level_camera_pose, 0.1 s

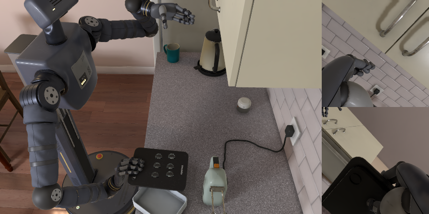R -109 937 584, 95 -29 -9, -27 -94 22, 9, tips 15 38 123, 20 64 125, 4 61 125, -13 58 121, -27 59 109. L 49 529 967, 44 19 -88, -89 5 -44, 96, tips 15 12 123, 21 -106 124, 4 -106 125, -13 -107 122, -28 -104 102. Camera 1014, -3 72 70, 100 4 0
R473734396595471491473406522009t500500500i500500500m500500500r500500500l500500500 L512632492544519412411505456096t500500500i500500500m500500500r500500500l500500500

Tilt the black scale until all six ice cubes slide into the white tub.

R473733396595470490472406519000t499522490i500488495m500493496r500497499l500500499
